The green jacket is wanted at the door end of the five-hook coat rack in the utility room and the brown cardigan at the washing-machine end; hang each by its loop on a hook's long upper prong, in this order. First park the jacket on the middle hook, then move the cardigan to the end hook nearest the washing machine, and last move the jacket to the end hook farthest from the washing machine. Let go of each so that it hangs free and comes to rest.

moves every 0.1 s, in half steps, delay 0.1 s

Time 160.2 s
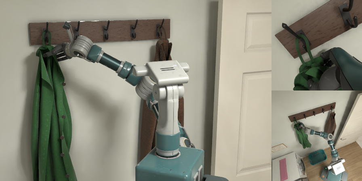C514 R401559651408536514511491599038t518522624i521569625m504580625r488581622l472574609e514588617

R501498491500502500500t498524493i500481495l500498500
R502496485495502497500t497519494i500481495m500488498r500497500l500498500
R501490483488500495500i500481494m500488497r500497500
R502482480482500491500
R505476475478500490500m500488497r500497500l500498500
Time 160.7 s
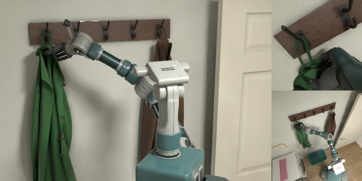C514 R402558651408538513512495599023t521532622i521565626m504576626r488577621l472572609e513587616

R508468472472500490500
R512460473469500489500
R515462474474498489500
R513466475479498492500
R517458474486500496500
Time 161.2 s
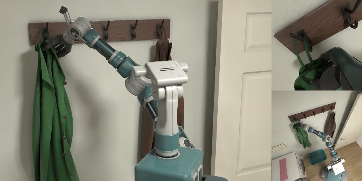C514 R402553645413549502513519597023t519532622i521565625m504575626r487576621l472570609e504581606

R520444471493500498500r500496500l500498500
R523432466
R523434459t503519493m500496499r500497500
R520448456e471476434
R518464457r500496499l500498500e490486463
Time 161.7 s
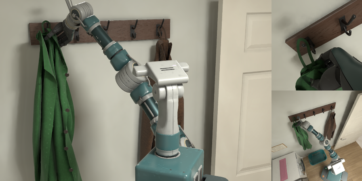C514 R406539638414551499513524596020t515532622i522565626m504569624r487573621l472569609e496572589

R524480463e521494508
R526492462e539500530
R532494461e542500535
R539492463500498500500e542498533
R547494470500496500500e547502537
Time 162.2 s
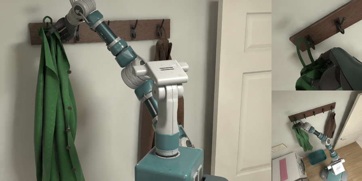C514 R411535629414550500513523596020t515532622i522565626m504569624r487573621l472568609e501570591

R560496491500494500500
R574498514499492498500
R589498529499490498500
R596500533500490500500
R602498531500490500500
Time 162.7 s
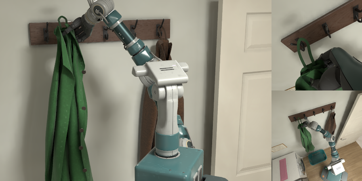C514 R429535631414550495507523597020t516532622i522565626m504569624r487572621l472568609e517572603

R601498529499488498500
R601498527500488500500t503519493l501498500
R599498529500488500500
R601498533500488500500
R599498534499490498500
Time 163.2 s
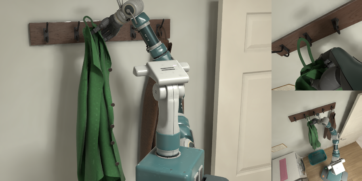C514 R456536640414550487498523597020t516532622i522565626m504569624r487572621l472567609e536579614

R591498534500492500500
R578496534502492499500
R561496535
R544496532
R528498523
